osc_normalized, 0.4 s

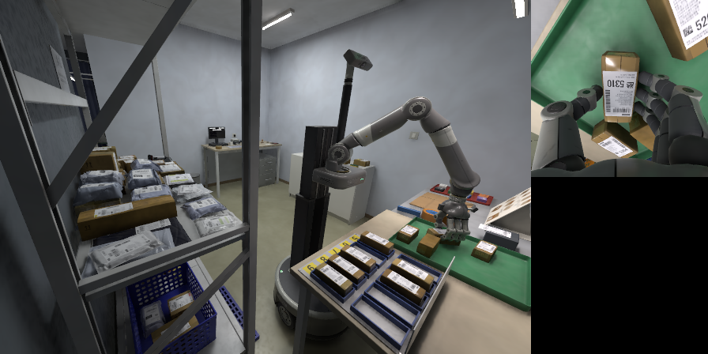R 562 223 896, 0 0 -100, 72 -69 0, 56, tips 0 -40 176, 30 39 178, 0 38 178, -30 39 178. Base. Camera 698 -1014 1434, -76 57 -31, 59 81 3

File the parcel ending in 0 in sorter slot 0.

[0.002, -0.002, 0.036, 0.000, 0.000, 0.000, 0.54, 0.000, 0.061, -0.023, 0.000, -0.012, -0.012, 0.000, -0.012, -0.012, 0.000, -0.012, -0.012, 0.000, 0.000, 0.000]
